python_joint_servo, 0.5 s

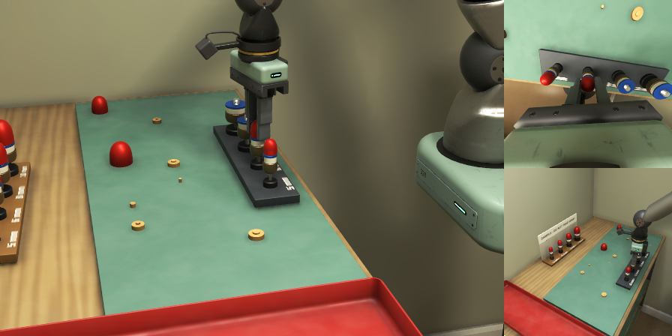R joints 13 13 11 123 -4 44 166, 440 -23 955, 1 0 -100, 24 -97 0, 25. Torso joints 497. Camera 738 1160 1435, -22 -89 -41, -97 24 -1
arm.servo_j([0.234, 0.225, 0.196, 2.144, -0.062, 0.771, 2.900])
arm.gripper.move(0.025)
torso.move(0.497)

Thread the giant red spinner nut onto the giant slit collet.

arm.servo_j([0.236, 0.216, 0.197, 2.131, -0.055, 0.802, 2.893])
arm.gripper.move(0.037)
